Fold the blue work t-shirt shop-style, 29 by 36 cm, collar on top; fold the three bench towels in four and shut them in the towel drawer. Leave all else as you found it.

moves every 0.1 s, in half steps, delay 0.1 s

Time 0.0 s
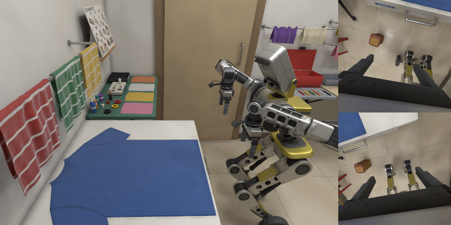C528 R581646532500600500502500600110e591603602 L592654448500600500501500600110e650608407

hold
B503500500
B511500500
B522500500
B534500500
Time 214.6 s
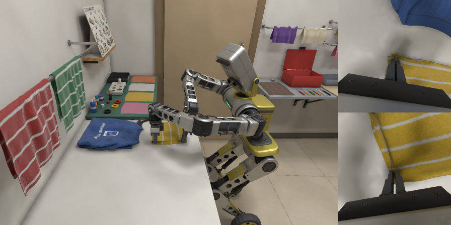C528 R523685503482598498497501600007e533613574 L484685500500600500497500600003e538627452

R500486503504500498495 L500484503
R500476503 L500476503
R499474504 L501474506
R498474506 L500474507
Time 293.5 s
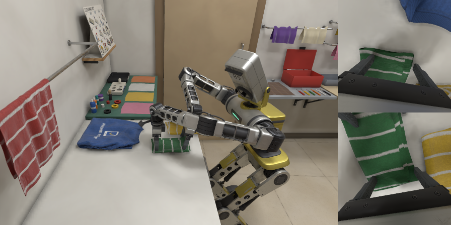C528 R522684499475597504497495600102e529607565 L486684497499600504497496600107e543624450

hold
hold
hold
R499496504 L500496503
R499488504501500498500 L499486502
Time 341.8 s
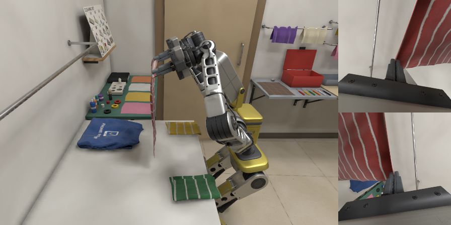C528 R484566494410539481462408492002e529578568 L485566446409539489539592505002e543592398

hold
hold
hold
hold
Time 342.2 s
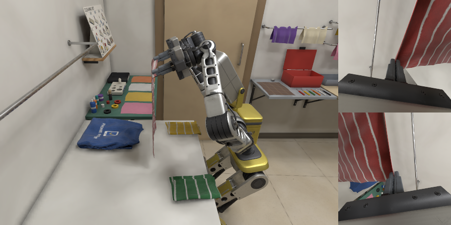C528 R484566494410539481462408492002e529578568 L485566446409539489539592505002e543592398

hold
L498500499 B499500500
R496500502 L496500499 B498500501
R493500500 L491500499 B496500501
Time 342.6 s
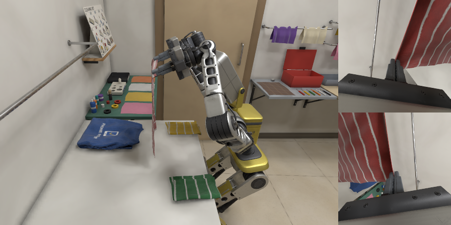C528 R484566495410539481462408492002e529578568 L485566446409539489539592505002e543592398

R487500501500502500500 L487500501 B494500502
R486500500 L484500501 B493500502
R483500500 L483500500 B491500503
R479500502 L477500501 B490500503
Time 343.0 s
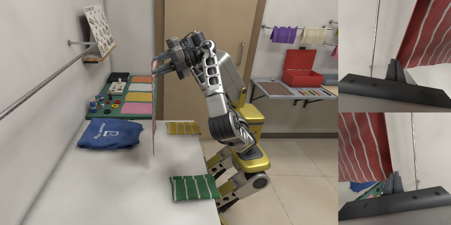C528 R484566494410539481462408492002e530579568 L485566446409539489539592505002e545592399

R477500501 L474500502500502500500 B488500504
R474500502500502500500e498502499 L472500502 B487500504
R472500502 L470500501 B486500505
R473498503500502500500 L469500503 B485500505
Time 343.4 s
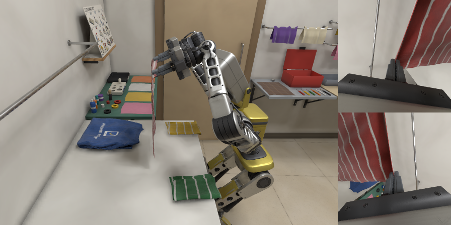C528 R484566494410539481462408492002e533580567 L485566445409540489539592505002e549593400

R470500504 L466500503500502500500 B484500505
R468500504500502500500 L465500505 B484500505
R468500504 L465500505499502502500 B484500505
R468500504500502500500 L465500505 B484500505
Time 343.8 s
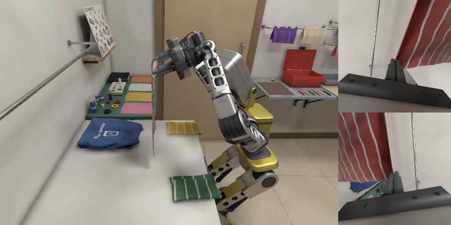C528 R484566494410539481462408492002e537581566 L486566445409539488539592505002e554594402

R468500504 L465500505500502500500 B484500505
R469500505500502500500 L466500503 B485500505
R469500505 L468500504500504500500 B485500505
R472500505500502500500 L468500504 B486500505
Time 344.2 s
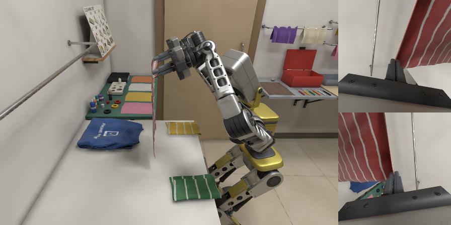C528 R484566494410539481462408491002e541582565 L486566445409539488539592505002e559594405

R475500504 L470500504 B487500504
R475500504500502500500 L472500505500502500500 B488500504
R478500504 L475500504 B489500503
R483500503500502500500 L480500503e497496508 B490500503
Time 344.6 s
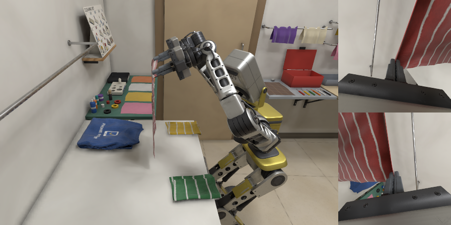C528 R484566494410539480462408492002e544583564 L486566445409539488539592504002e564595408

R485500504 L482500505500502500500 B492500502
R488500504500502500500 L488500504 B494500502
R490502503 L490500503 B496500501
R496500502 L493500503
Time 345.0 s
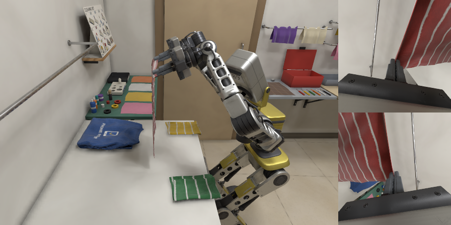C528 R484566494410539481462408492002e547584563 L486566445409539489539592504002e567594409

R499500504
L499500502
hold
R500498500
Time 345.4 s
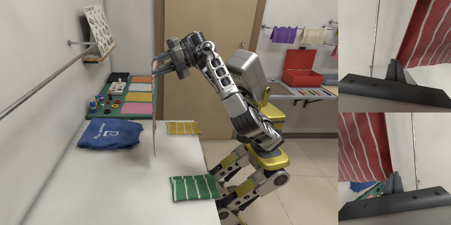C528 R484566495410539481462408492002e547584564 L485566446409539489539592504002e567594410

L500500500
hold
hold
hold
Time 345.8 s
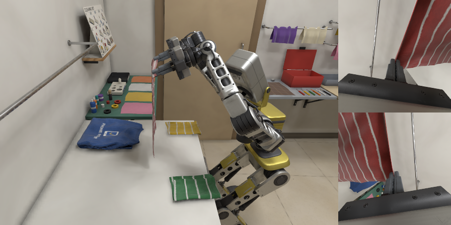C528 R484566495410539481462408492002e547584564 L485566446409539489539592504002e567594410

hold
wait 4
R495506504500502497500 L496502502500502497500
R490510508501506496500 L491506506501502496500
R486518510500508493500 L486512510500504493500
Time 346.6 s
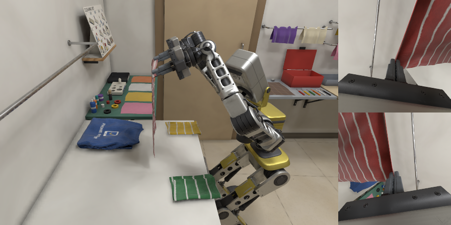C528 R483567495410540482461408492002e546584563 L485566446409540490540592504002e567594411

R486522512501510491500 L485516511501506491500
R489524512502512490500 L489518512502506490500
R492524511502512490500 L492520511501506488500
R495526511501512488500 L496520509500506490500
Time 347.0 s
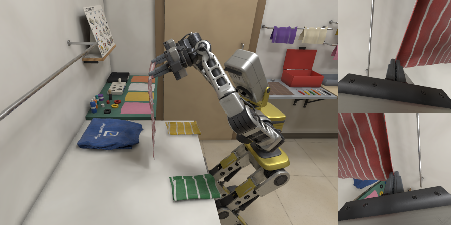C528 R481571497412545488455411494002e546585562 L482569448411546493545589503002e565594413

R498528510501512488500 L498520510501506491500
R500528507502510490500 L500522507502504490500
R503526507501508491500 L503524507501502488500
R509528509500504490500 L508528506501502488500
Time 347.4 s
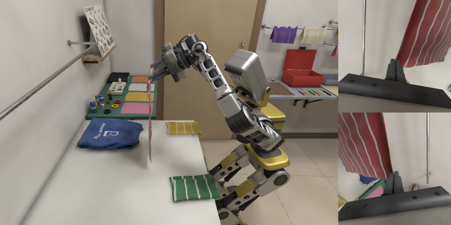C528 R480576499415552496448415497002e545585560 L482574450415552497552585502002e563595414

R516530509501502488500 L515530506500502490500
R524532507501500488500 L524532504500500490500
R528532505501500488500 L529532504501500488500
R530532506501500488500 L531532505501500488500
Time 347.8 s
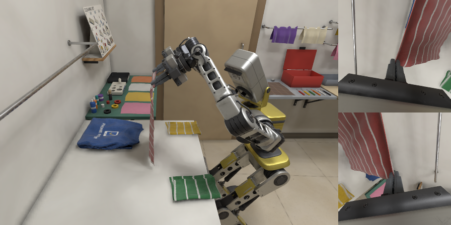C528 R483583501419559498441419498002e544587562 L485580452419558498558581502002e563597412

R531532505501500488500e503500517 L531532505499500487500
R532530503499500487500 L532532503499500487500
R534530504499500487500 L533530501501500488500
R535532503501500488500 L534530500501498488500
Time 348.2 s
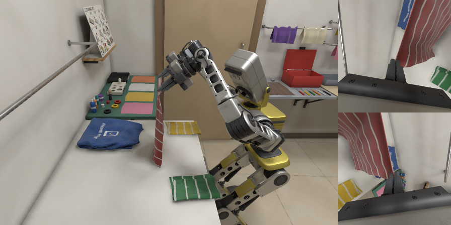C528 R490590502424565498435424498002e544587566 L492587453424565498565576501002e564599409

R536530501501500488500 L536532501500500486500
R538530502500502486500e508496510 L538532502500500486500e510502485
R538532502500502486500e514488512 L539532500499500487500e520496482
R540530502501500488500e511492512 L540530502499500487500e523492482
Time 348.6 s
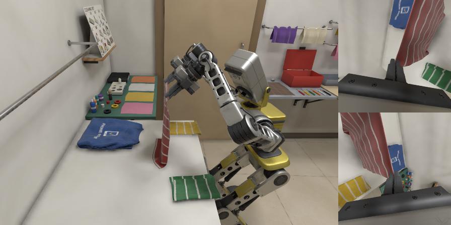C528 R499597502431573498427431498002e545587569 L500595453431573498572569502002e566600404

R539530503501500488500e511492512 L540530502501500488500e524490483
R538532502502500487500e514490512 L538532502502500487500e524492483
R538532502502500487500e509494509 L536532501502500487500e518498485
R536532501499500487500e501502508 L536534501499500487500e511504488
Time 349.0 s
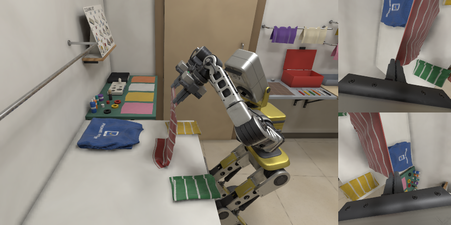C528 R507603502437578498423437498002e547586571 L508601453437577498577563502002e570599401

R536534501499500487500 L536534501499500487500e515500486
R535534503501500488500 L536532501501500488500e520496485
R535534503501500488500 L536532501501500488500e518500485
R536536501501500488500 L534534500499500487500
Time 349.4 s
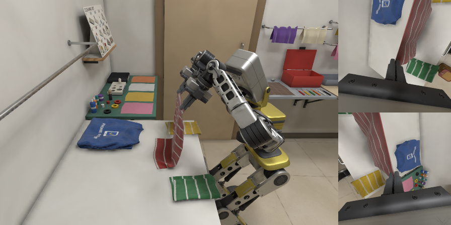C528 R515611503445583498417445498002e546587573 L517609454445583498583555503002e575599397

R534534500501500488500 L534534500499500487500
R533534501501500488500 L533536501501500488500
R532536503501500488500 L533536501501500488500
R530536502501500488500 L532534500501500488500
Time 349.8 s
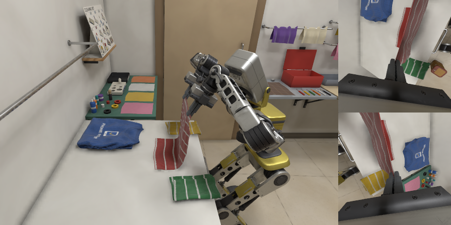C528 R522618503451587499413451497002e545588573 L523616454451587498587549503002e575601396

R532534500501500488500 L532534500500500490500
R532534500500500490500 L530534499500500490500
R529534501501500491500 L529534501500500490500
R528534502501500491500 L528536502500500493500
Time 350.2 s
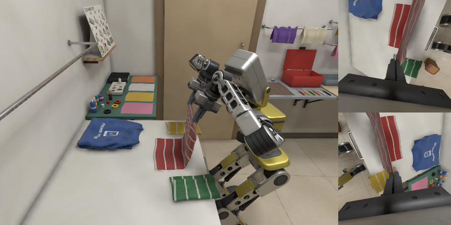C528 R529626503457590499410457497002e544590574 L530623454458591499591542503002e576603393

R528534502500500493500e498502503 L527536500500500493500
R526534501500500493500e498502503 L527534500500500493500
R524534500500500493500 L524532500500500493500
R519530501500500493500 L519528501500500493500
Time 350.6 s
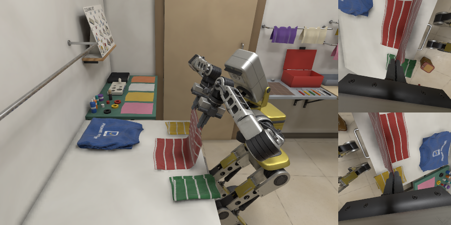C528 R535633503462593499407462497002e543591574 L536631454462593499593538503002e577606391

R514520500 L514520500
R509510501500500497500 L507510500500500497500
hold
hold
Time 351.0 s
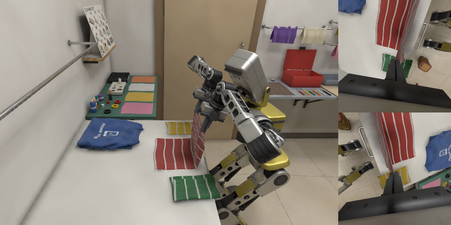C528 R538638503465594499406465497002e542592574 L539635454465594499594535503002e578607389

hold
hold
hold
R497500500
hold
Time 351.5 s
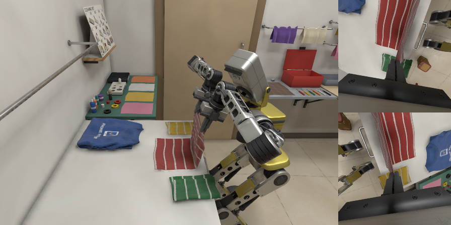C528 R538638503466594499406466497002e542592574 L539635454466594499594534503002e577607390

hold
hold
hold
R490502500502500497500 L488502499500500497500
R480504501502500494500 L478506499501500496500
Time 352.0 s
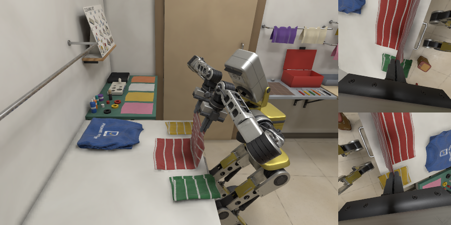C528 R538638503466594499406466497002e542592574 L539635454466594499594534503002e577607390

R467510501501500491500 L466512500501500491500e486502510
R462512502500500490500 L458514500500500490500
R457516502500500490500 L456516501500500490500
R457516502500500490500 L456520501501500488500
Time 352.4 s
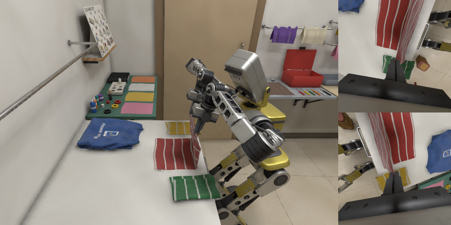C528 R530640503472596499404472497002e539596575 L531638454472596499596528503002e574608392

R457520502502500490500 L454522499500500490500
R456522501501500491500 L456524501501500491500
R457526499501500491500e488518499 L457528499500500493500
R457528502501502491500 L457530499500500493500
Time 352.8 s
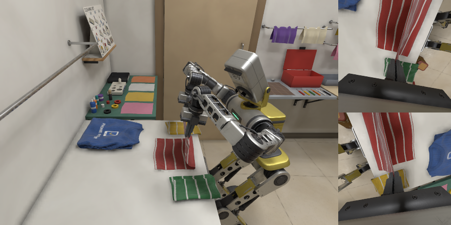C528 R521645504480598500402480497002e536601575 L522643454480598500598520503002e568611395

R458532500500500493500 L456532501501500491500
R458534500499500492500 L458534500500498490500
R463534501499500492500 L463536501499500492500
R464534502500500493500 L466536500500500493500
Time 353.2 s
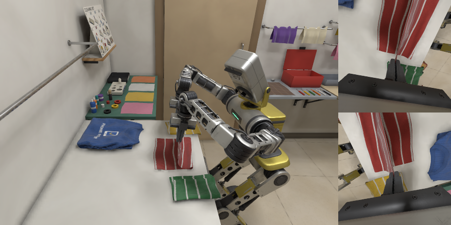C528 R512652504486599500401486497002e533606574 L512650455487599500599513503002e563614399

R467536501500500493500 L467538501502500494500e484512513
R470538501500500493500 L468540500501500496500
R470538501502500494500 L470540501499500494500
R470540501501500496500 L471540499499500494500
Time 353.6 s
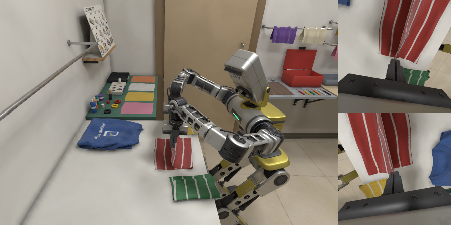C528 R505660504492600500400492497002e530611573 L505658455491600500600509503002e558618402

R473540500499500494500 L473540500499500494500
R476538503499500494500 L476540500501500496500
R477536501501500496500e494512491 L477538501501500496500
R477534501501500496500 L478536499501500496500
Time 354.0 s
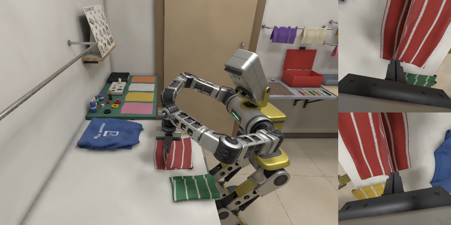C528 R499668504496600500400496497002e527617572 L500667455495600500600505503002e554622405

R479530502 L480532501500500497500
R480532501500500497500 L480532501500500497500
R482530502 L480532501
R483530500501500498500 L483532500500500497500
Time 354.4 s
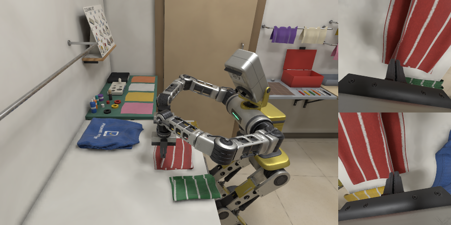C528 R494675504498600500400498497002e526620570 L495675455498600500600502503002e552626408

R483526500501500498500 L484528501
R486526500500500497500 L486528500500500497500
R489520502500500497500 L488522499
R492514501 L493514500e495502507
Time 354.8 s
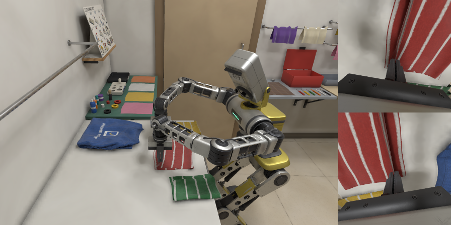C528 R491681504500600500400500497002e525624568 L492681455500600500600500503002e549629411

L497508500e497498505
L497502500e498498503
R502500501 Le499500502
hold
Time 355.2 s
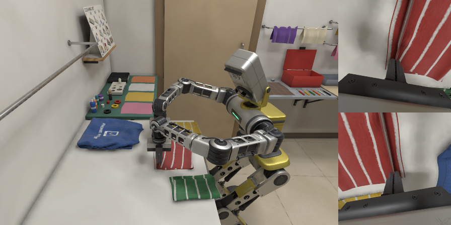C528 R490682504500600500400500497002e525625567 L491682455500600500600500503002e549630412

hold
hold
R500494500 L503494500
R503486500 L507486500
R508478499 L513478499
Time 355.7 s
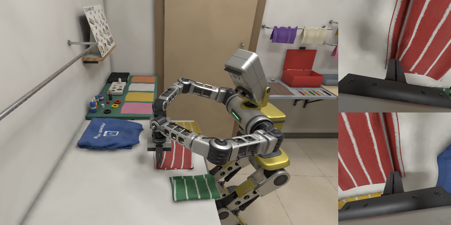C528 R490681505500600500400500497002e525625568 L491681455500600500600500503002e549630412

R513472499499500502500 L516472499
R516468499 L518466498500500503500
R518464498500502503500 L520464499
R521462498500500503500 L523462499500498503500
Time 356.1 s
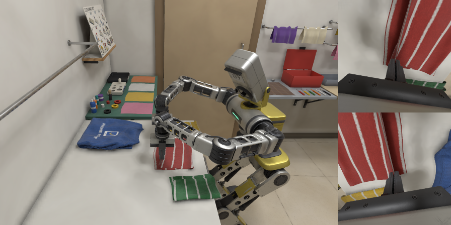C528 R493675504499600500400499497002e525622569 L495675455498600500600502503002e551627410

R524460500499500504500e510470510 L524460500499500504500
R527456500501500506500 L529456501499500504500e520470482
R532452500501500506500 L533454499499500504500e521472481
R534452500499500504500 L534454500499500504500e521478481
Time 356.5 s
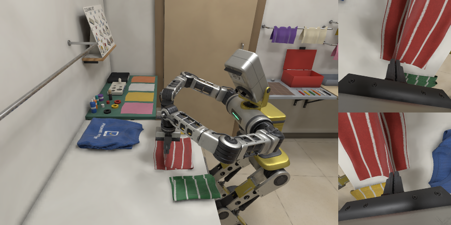C528 R499666504495600500400495497002e527616571 L501666455495600500600505503002e554622406

R537454499499500504500 L534454500501500506500e521480481
R537458499501500506500 L537456499501500506500
R537460499501500506500 L538458498499500504500
R540462499500500507500 L540462499498500506500
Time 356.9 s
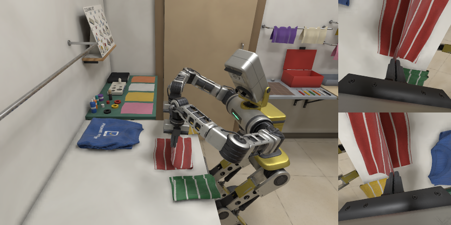C528 R507656504490600500401490497002e530610573 L508656455490599500599510503002e559617401

R543462498500500507500 L542462500500500507500
R544462499499500509500 L544462499501500508500
R546466501500500510500 L547462499499500509500
R549472500501500508500 L549470500499500509500
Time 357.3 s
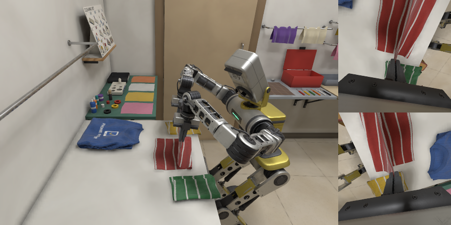C528 R516648504484599499401484497002e533605575 L518648455484599500599516503002e564614397

R547478499500500507500 L547476499499500509500
R544484499499500509500e517474504 L544484499500500507500e530486482
R543490501500500510500 L543490501501500508500
R542492500500500510500 L542494500500500510500
